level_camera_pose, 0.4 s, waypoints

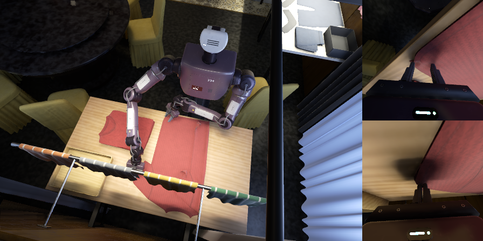R -252 1447 298, -13 79 -61, 98 0 -21, 2. L -41 1448 751, -38 90 -22, 50 0 -86, 41. Base. Camera 2265, 4 89 45, 100 -4 0
R437862324487579439598500479002 L490862438462590478550500414041 B500500500

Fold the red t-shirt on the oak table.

R437862324487579440598500479006 L490863437462590478550500414037
